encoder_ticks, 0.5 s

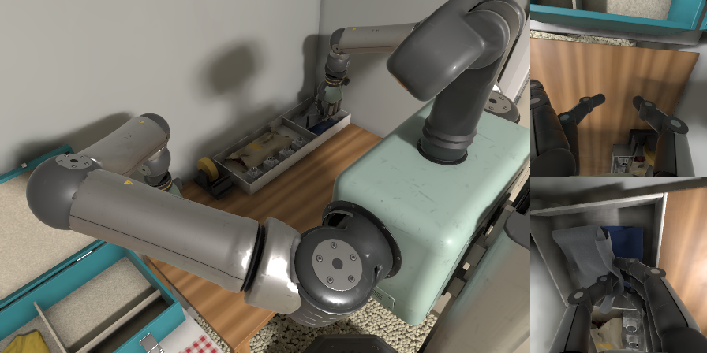R joints 99 52 -123 65 -60 13 -74, 630 -502 63, 15 0 -99, -99 -1 -15, 0, tips 0 -8 146, 23 2 146, 0 9 149, -23 1 146. L joints 111 35 -123 100 -65 10 -27, 560 217 120, 6 0 -100, 100 1 6, 39, tips 0 30 145, 23 -102 130, 0 -27 146, -23 -103 129. Torso joints 705. Base. Camera -75 471 886, 53 -49 -69, -70 -71 -3
3174,2636,652,2783,1367,2198,1208,0,0,-8,146,23,2,146,0,9,149,-23,1,146,3311,2450,647,3185,1310,2164,1746,39,0,30,145,23,-102,130,0,-27,146,-23,-103,129,705,0,0,2048

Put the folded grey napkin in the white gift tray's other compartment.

3175,2630,649,2775,1354,2208,1204,0,0,-10,145,23,8,147,0,8,146,-23,8,147,3311,2450,647,3185,1310,2164,1746,39,0,30,145,23,-102,129,0,-27,146,-23,-103,129,705,0,0,2048
